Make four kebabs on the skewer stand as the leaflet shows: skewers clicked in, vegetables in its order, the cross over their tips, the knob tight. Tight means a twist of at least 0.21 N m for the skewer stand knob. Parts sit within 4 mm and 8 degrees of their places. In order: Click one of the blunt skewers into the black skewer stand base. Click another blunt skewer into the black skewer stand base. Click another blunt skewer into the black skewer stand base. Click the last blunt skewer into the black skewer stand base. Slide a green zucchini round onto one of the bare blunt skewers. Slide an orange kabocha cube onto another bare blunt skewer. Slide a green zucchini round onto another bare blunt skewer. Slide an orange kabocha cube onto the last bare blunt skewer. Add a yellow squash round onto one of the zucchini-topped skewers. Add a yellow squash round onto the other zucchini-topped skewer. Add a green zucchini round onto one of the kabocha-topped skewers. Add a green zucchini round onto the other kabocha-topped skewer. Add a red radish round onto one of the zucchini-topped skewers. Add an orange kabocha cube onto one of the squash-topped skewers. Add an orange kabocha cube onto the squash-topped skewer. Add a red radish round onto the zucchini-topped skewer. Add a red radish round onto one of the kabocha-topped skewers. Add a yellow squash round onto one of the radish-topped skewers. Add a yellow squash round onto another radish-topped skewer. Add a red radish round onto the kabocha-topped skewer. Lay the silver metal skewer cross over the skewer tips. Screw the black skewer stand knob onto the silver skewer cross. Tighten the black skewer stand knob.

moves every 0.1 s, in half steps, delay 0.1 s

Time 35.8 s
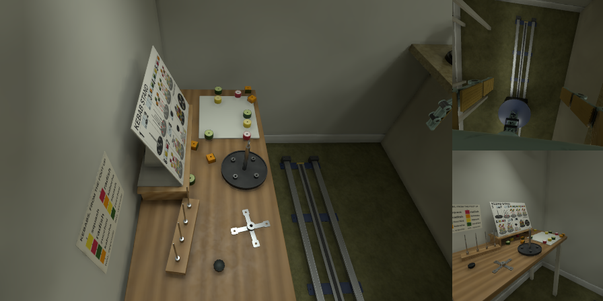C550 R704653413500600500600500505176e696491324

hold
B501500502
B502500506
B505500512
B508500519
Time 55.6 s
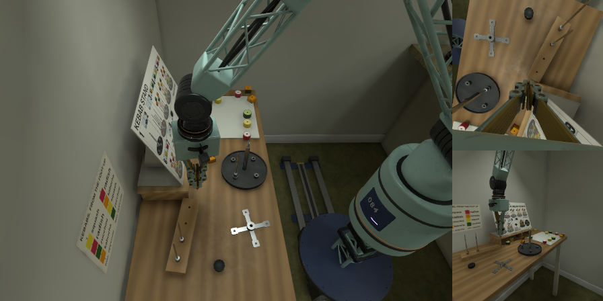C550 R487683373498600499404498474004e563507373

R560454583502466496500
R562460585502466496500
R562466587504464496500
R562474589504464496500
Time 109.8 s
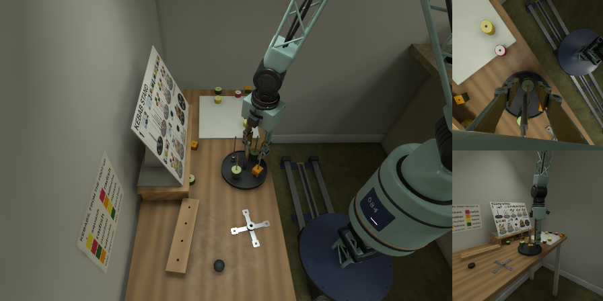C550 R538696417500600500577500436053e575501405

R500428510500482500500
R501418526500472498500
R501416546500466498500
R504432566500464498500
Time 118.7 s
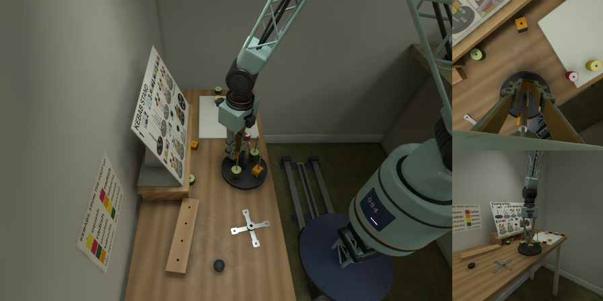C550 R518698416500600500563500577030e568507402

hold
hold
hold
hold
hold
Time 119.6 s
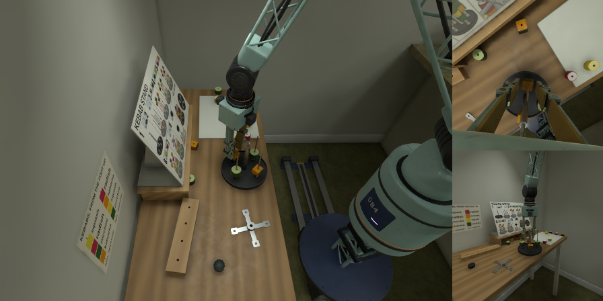C550 R518695416500600500563500577048e569505401

R467472523500514498500
R453476539500520500500
R451480563500526500500
R462482583500530500503
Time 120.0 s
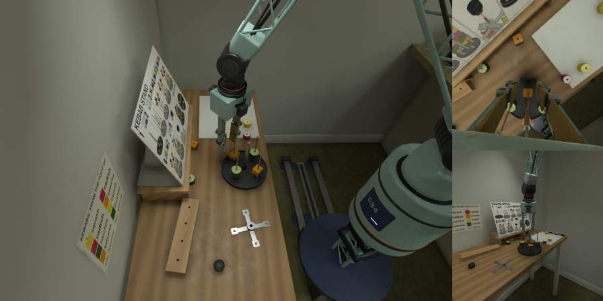C550 R511689420500600500571500571048e571504402

R480488596500532500500
R498492602502534502500
R516498602502534502500
R530504597502532502500
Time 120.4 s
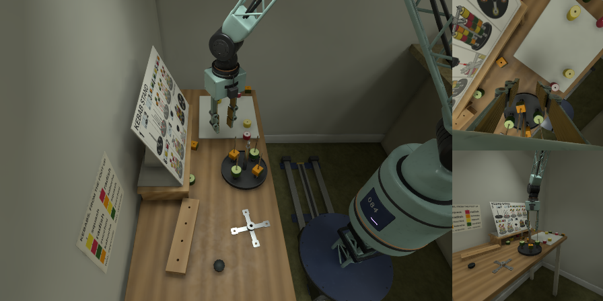C550 R507686442501600499587500550051e571507413

R546512593504532502500
R558514585504532500500
R570520572504532500500
R575528560504530500500
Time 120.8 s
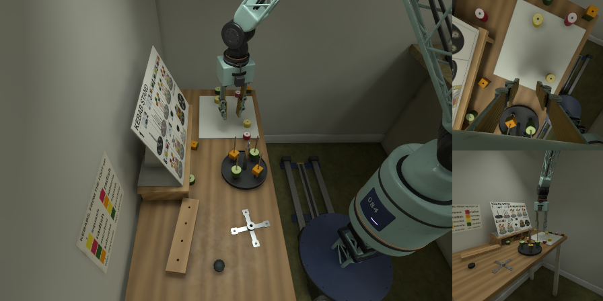C550 R517688461500600499596500528051e576508426

R575530540504528500500
R567528524502524498500
R550522509502518498500
R534514503502512498500
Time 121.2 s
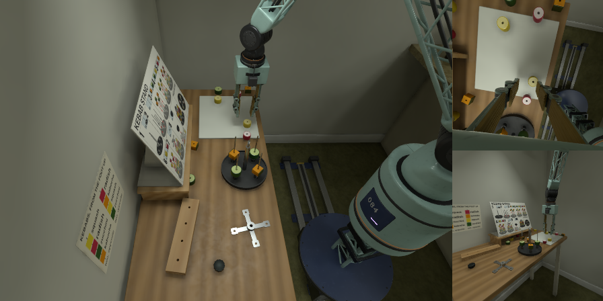C550 R530694469499600499599501510051e581508435

R516506498
R506502498
hold
hold
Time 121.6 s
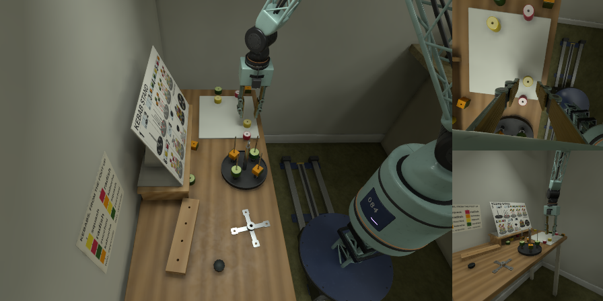C550 R534695469499600500600501505051e582508436

R500514500
R500530500
R500550500
R500556500
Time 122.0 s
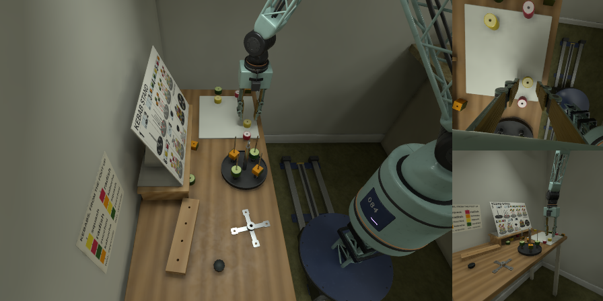C550 R534700469500600500600500505051e580510437

R500550500
R500534500
R502516500
hold
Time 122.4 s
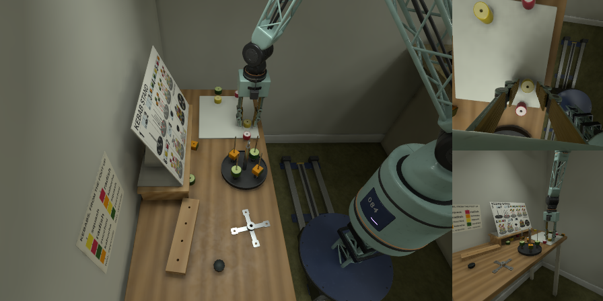C550 R534709469500600500600500505051e575517441

hold
R500498500500500500460
R498500500500500500460
R498500500500500500460
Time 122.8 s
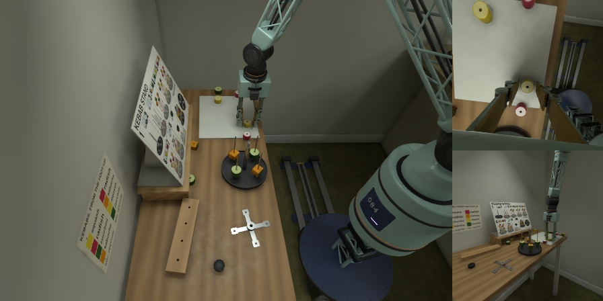C550 R535709469500600500600500505051e575517441

R500500500500500500460
R500500500500500500462
hold
R500500500
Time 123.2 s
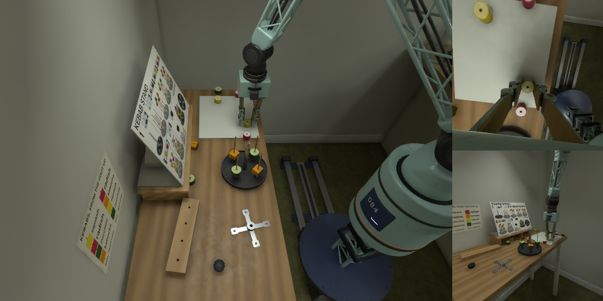C550 R534709469500600500600500505033e575517441

hold
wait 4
R500484500
R500466496500502500500
R502442482500512500500
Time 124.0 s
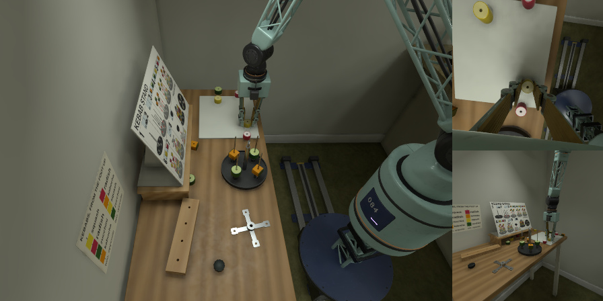C550 R535709469500600500600500505032e575517441

R503430464500522498500
R503418444500530498500
R504416430500532498500
R504420422498534498500
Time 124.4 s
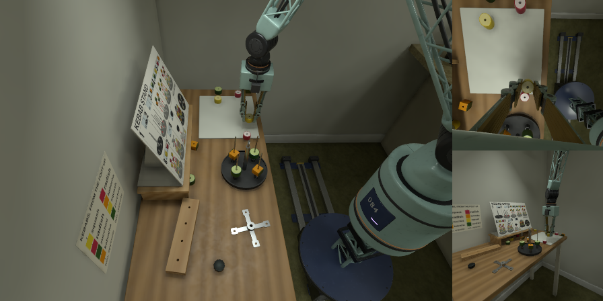C550 R535694462499600501600501490032e582505431

R506424418496534498500
R506428416496534498500
R506432412496534498500
R504438408496534498500
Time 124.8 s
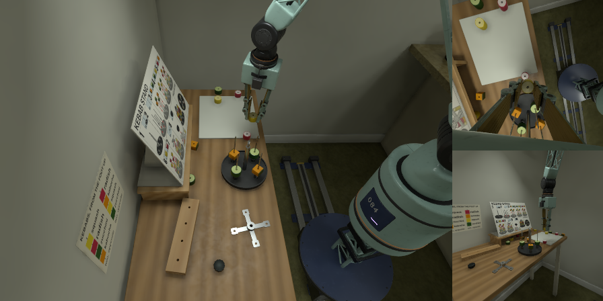C550 R536677445499600502594501466032e592493415

R506446406496532498500
R506464410496530498500
R506484418494526498500
R503506442494518498500
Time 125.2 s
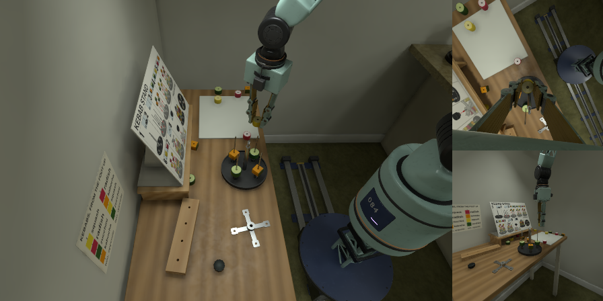C550 R537667428500600502585502447032e600484400

R501516468494512498500
R500514486496506500500
hold
R502500500
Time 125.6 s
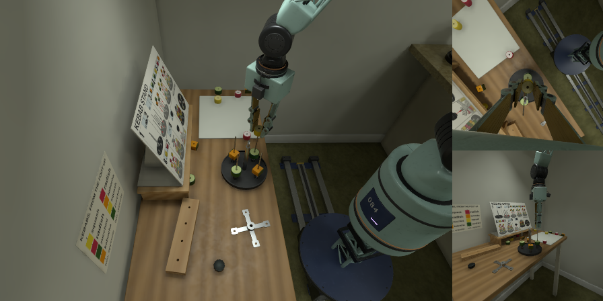C550 R538667417501600501577500436032e599484396

hold
R500502500
R500510500
R498520500
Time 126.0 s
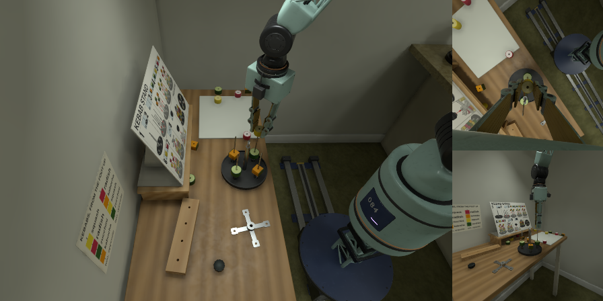C550 R538668417500600500577500436032e599484397

R498526500
R500528500
R502538500
R500550500
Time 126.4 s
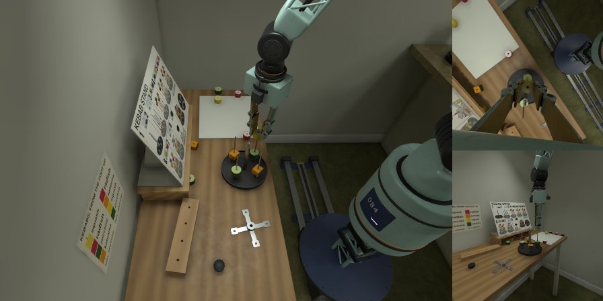C550 R538673417501600500577500436032e595487398

R498562500
R500566500
R500562500
R500548500
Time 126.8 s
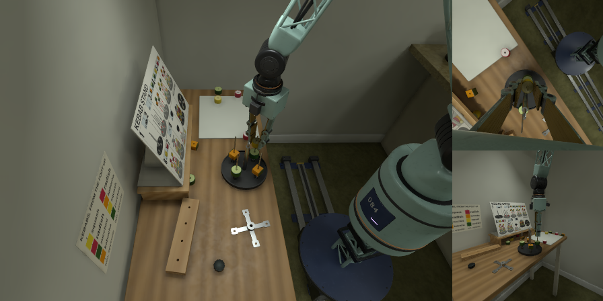C550 R538685417501600500577499436032e585494402

R500534500
R500522500500500500518
R500512500
R500504500
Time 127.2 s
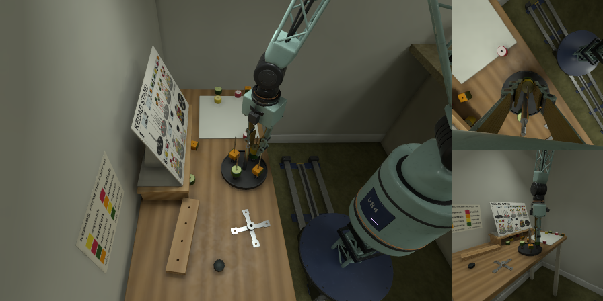C550 R538694417501600500577500436032e578499404

hold
hold
hold
R500486500
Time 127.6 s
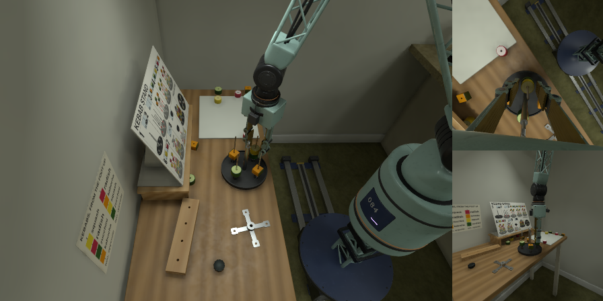C550 R538694417501600500577500436050e577499404

R502470500
R510462506
R518464516
R529464535
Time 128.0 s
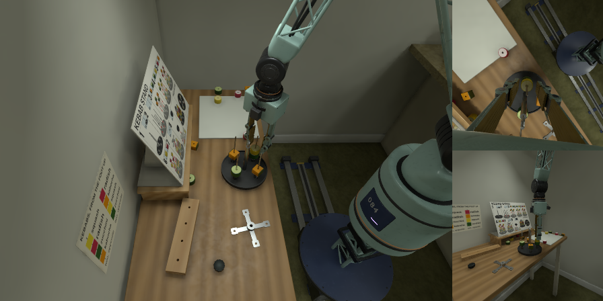C550 R539689417500600500577500436050e582496403

R535462559500502500500
R528466583
R514474598
R498482606
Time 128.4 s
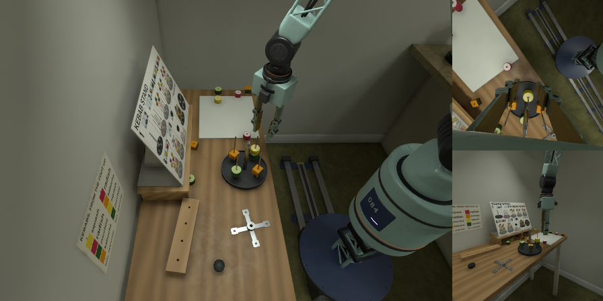C550 R545681432499600499577500436050e592490408

R489486608502502498500
R476492607
R470496605
R464502605504502498500
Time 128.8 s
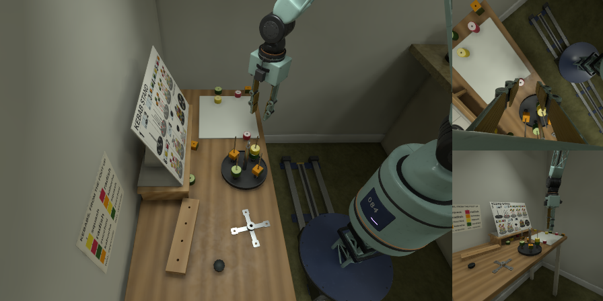C550 R542678454500600498576499435050e596492420

R460506603
R454510601
R450512599
R446516595504502502500
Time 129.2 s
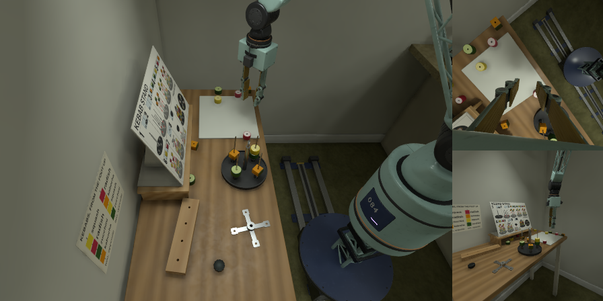C550 R535678473501600498576498435050e592500432

R442522591
R438526587
R432530584
R426538576506502502500
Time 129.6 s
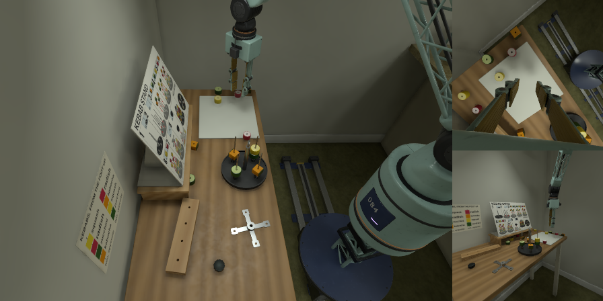C550 R521683494501600498575497434050e584511444

R424544568
R425546550
R433544534
R448536517
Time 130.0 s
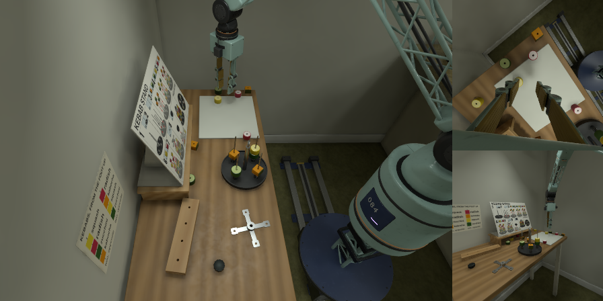C550 R506691507502600498574497433050e574526453

R466526507
R482514500
hold
hold
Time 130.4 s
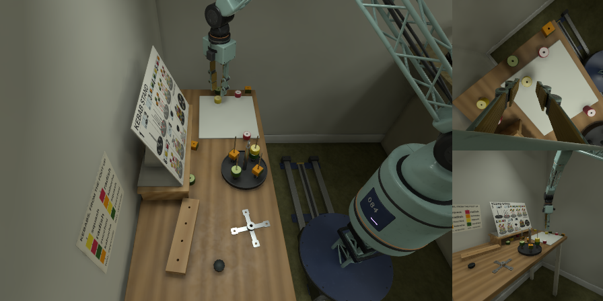C550 R500696509501600499574499433050e569533454

hold
R500514500
R500530500
R498550502
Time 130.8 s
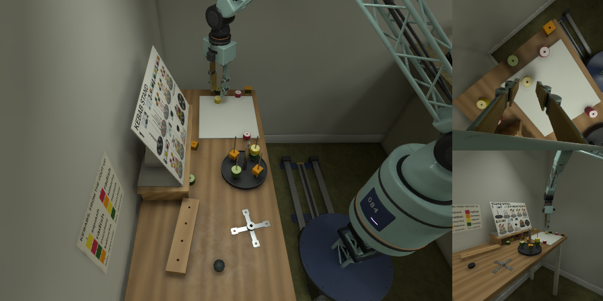C550 R500696509501600500575500433050e569533454

R498558502
R500552500
R500534500
R500516500
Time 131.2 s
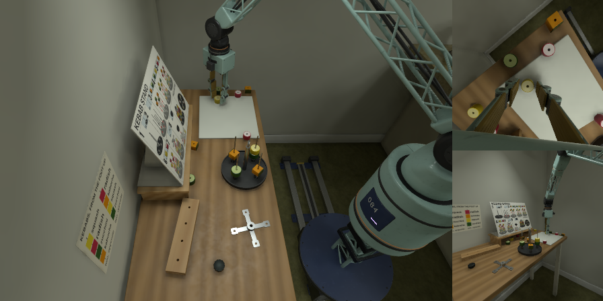C550 R500708509501600500575499433050e565539457

hold
hold
R500498500500502500460
R500500500500502500460
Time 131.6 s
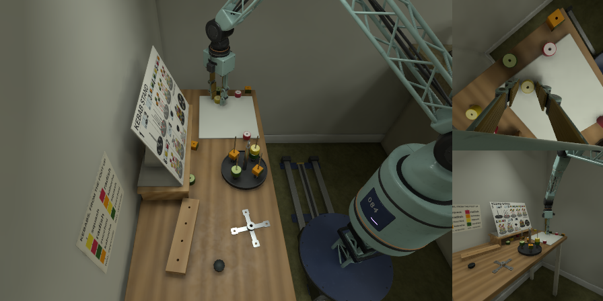C550 R500709509501600500574500433050e565541458

R500500500500500500460
R500500500500500500464
hold
hold
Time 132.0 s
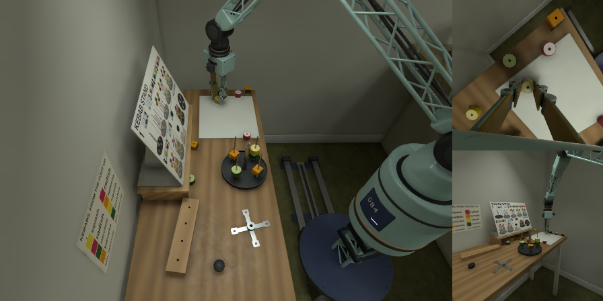C550 R500709509501600500574500433033e565541458

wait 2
R500484500
R500466496
R504442480
R507432460500498500500
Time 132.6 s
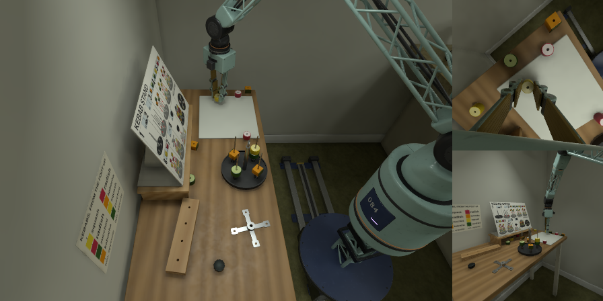C550 R500706509500600500574500433033e566538457

R510426436
R512430420
R514436410
R516440406
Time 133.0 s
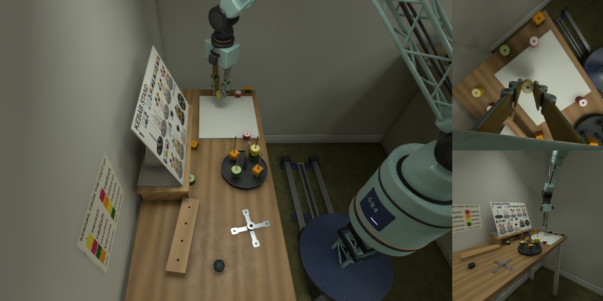C550 R502691496499600502574502433033e571524446

R516446402496498496500
R516450402
R516454400
R518456398
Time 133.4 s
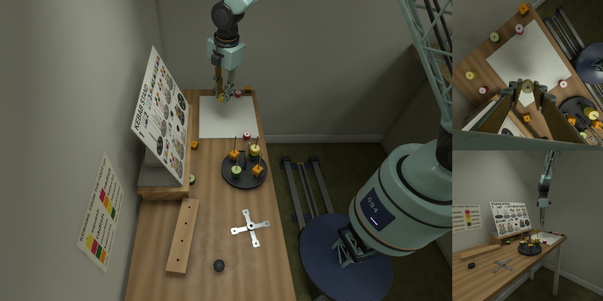C550 R506678474499600502575502434033e576510431

R518460396496498498500
R518460396
R518464394
R516468394
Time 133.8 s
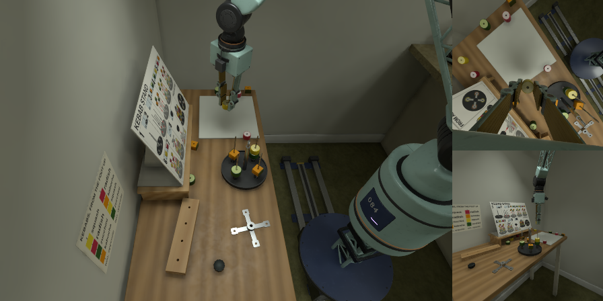C550 R510669452499600502575502434033e582500417

R515470392496498496500
R517472392
R517480392
R517486390494498498500
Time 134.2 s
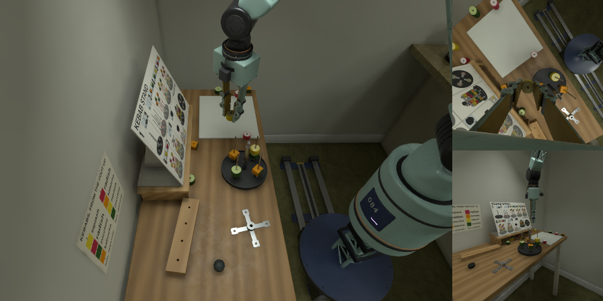C550 R513663429499600502576502435033e588492403

R517492390
R517500390
R516516400
R512526416496498498500
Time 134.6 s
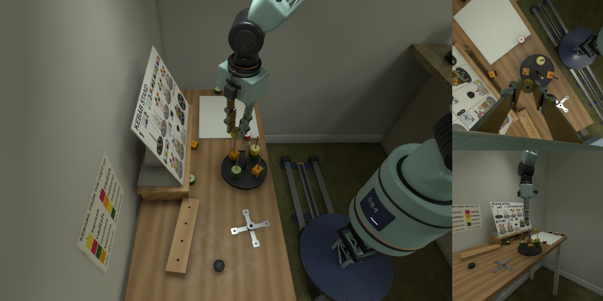C550 R517662406499600502577502436033e592487390

R509530444
R505526468
R502516486
hold
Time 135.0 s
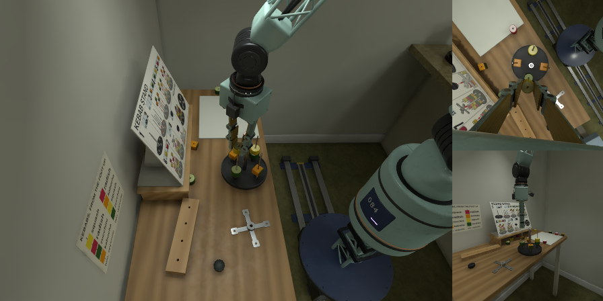C550 R519668395501600501577500436033e589488384

R500500500
hold
hold
hold
R500510500
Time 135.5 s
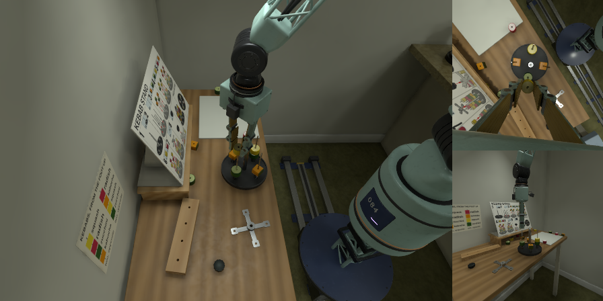C550 R519668395500600500577500436033e589489385

R500520500
R500526500
R502528500
R500538500500500502500
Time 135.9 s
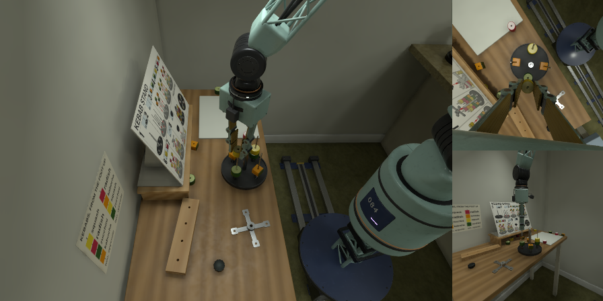C550 R519671395501600500577499436033e586490385

R498550500
R498562500
R498568500
R498564500
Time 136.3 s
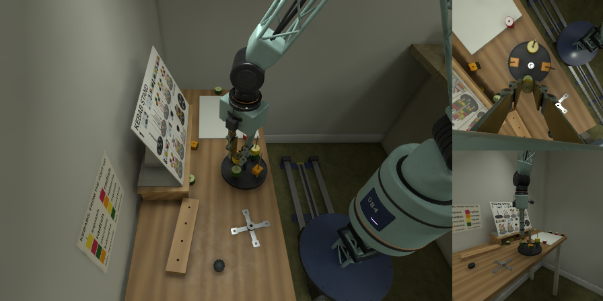C550 R520681395501600500577499436033e579495386

R498550500
R498534500
R498524500500500500517
hold
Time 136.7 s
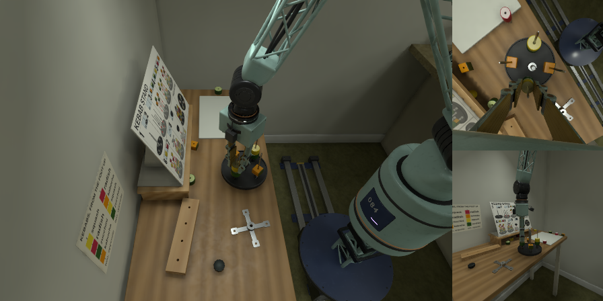C550 R520693395500600500577500436033e570502388

R498504500
hold
hold
hold
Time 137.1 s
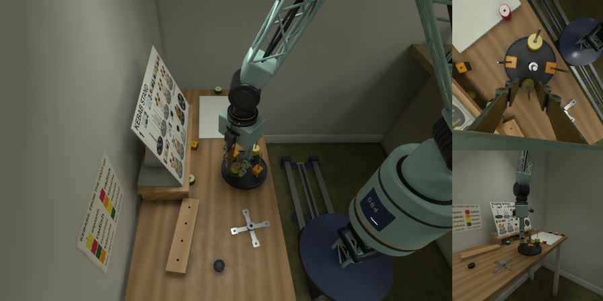C550 R519694395501600500577499436050e569503388

hold
hold
R500486500
R500470500500502502500
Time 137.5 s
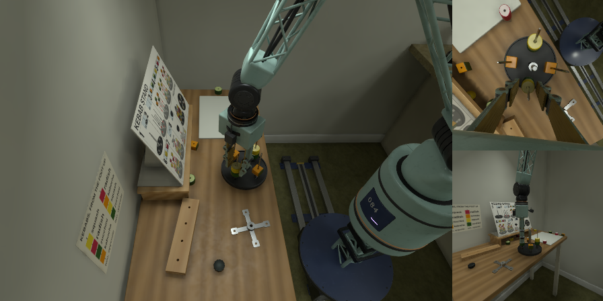C550 R519694395501600500577499436050e569503388

R500452500496506504500
R500444500492512506500
R494438500486518512500
R490436498482522516500
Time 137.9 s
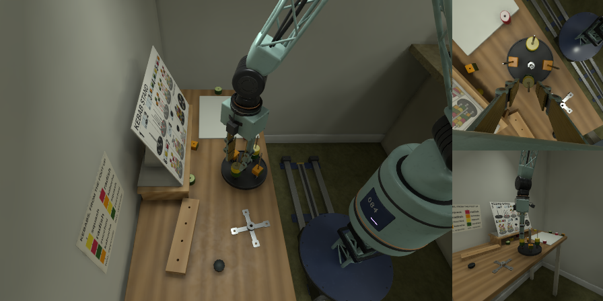C550 R519685395497600498574500433050e577497388

R478438499480524518500
R466444499482526520503
R456462497482524520500
R450478495484522518500
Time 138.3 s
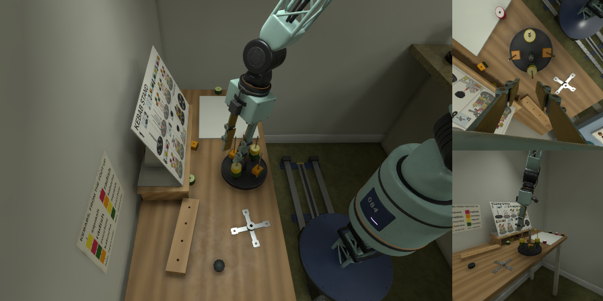C550 R514671394481597487559501419050e589489391

R450496497488520516500
R460506497490516514500
R468512499492512514500
R470516499492512514500
